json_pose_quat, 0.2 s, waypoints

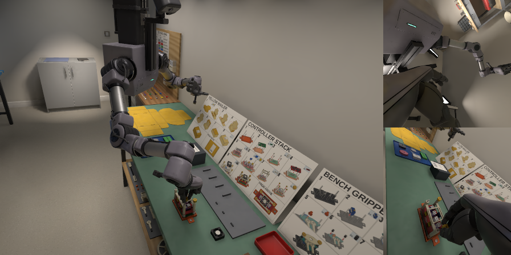R 509 -489 112, 1 0 -100, 14 99 0, 7, tips 15 36 124, 21 58 126, 5 59 125, -12 42 56, -27 39 51. L 358 107 349, 74 -64 18, 66 65 -39, 96, tips 15 12 123, 26 -105 124, 5 -106 125, -16 -106 122, -40 -102 103. Base. Camera 694 -1106 727, -26 86 -44, 95 32 7
{"right": {"position": [0.509, -0.489, 0.112], "rotation": [0.004, 0.070, 0.998, -0.001], "gripper": 0.007, "thumb": [0.015, 0.036, 0.124], "index": [0.021, 0.058, 0.126], "middle": [0.005, 0.059, 0.125], "ring": [-0.012, 0.042, 0.056], "little": [-0.027, 0.039, 0.051]}, "left": {"position": [0.358, 0.107, 0.349], "rotation": [0.652, 0.097, 0.632, -0.408], "gripper": 0.096, "thumb": [0.015, 0.012, 0.123], "index": [0.026, -0.105, 0.124], "middle": [0.005, -0.106, 0.125], "ring": [-0.016, -0.106, 0.122], "little": [-0.040, -0.102, 0.103]}, "base": [0.000, 0.000, 0.000]}

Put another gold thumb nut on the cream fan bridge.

{"right": {"position": [0.506, -0.488, 0.106], "rotation": [0.001, 0.056, 0.998, -0.002], "gripper": 0.000, "thumb": [0.016, 0.047, 0.121], "index": [0.021, 0.052, 0.124], "middle": [0.005, 0.055, 0.124], "little": [-0.027, 0.039, 0.052]}, "left": {"position": [0.359, 0.107, 0.349]}}
